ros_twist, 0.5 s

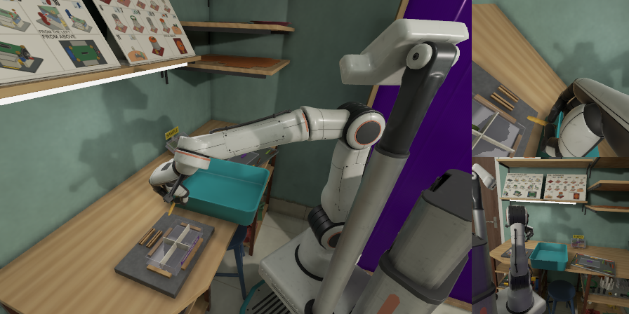R 415 389 133, 14 -26 -95, 89 47 0, 0, tips 25 54 154, 27 78 157, 10 64 90, -14 61 80, -32 59 72. Base. Camera -177 585 652, 69 -52 -49, -58 -81 4

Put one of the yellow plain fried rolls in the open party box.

twist: {linear: {x: -0.168, y: -0.031, z: -0.054}, angular: {x: -0.06, y: -0.05, z: 0.04}}
gripper: {position: 0.000}
thumb: {thumb_x: 0.000, thumb_y: 0.000, thumb_z: 0.000}
index: {index_x: 0.000, index_y: 0.000, index_z: 0.000}
middle: {middle_x: 0.000, middle_y: 0.000, middle_z: 0.000}
ring: {ring_x: 0.000, ring_y: 0.000, ring_z: 0.000}
little: {little_x: 0.000, little_y: 0.000, little_z: 0.000}
cmd_vel: {linear: {x: 0.000, y: 0.000}, angular: {z: 0.000}}
